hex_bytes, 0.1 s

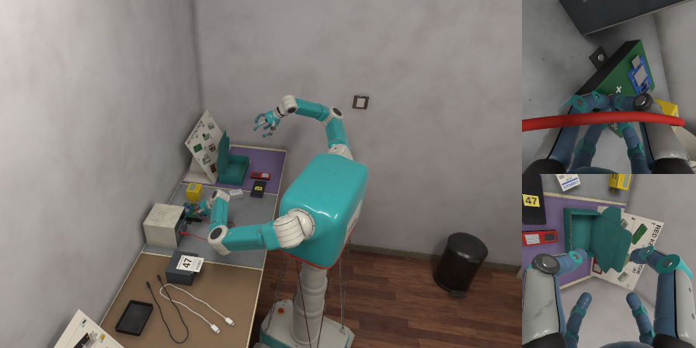R 15 929 1685, -64 74 22, -47 -60 65, 69, tips 0 -42 123, 41 0 123, 0 41 123, -41 0 123. L -292 1275 1413, -58 75 32, -81 -56 -15, 0, tips 0 10 123, 8 0 121, 0 1 118, -14 0 124. Base. Camera 1319, 1 59 81, 100 -2 0

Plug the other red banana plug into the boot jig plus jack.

8008008008008008007288008008008008008008008008008008008008147FB804800800800FFF800800800800800800800800800800800800800800800
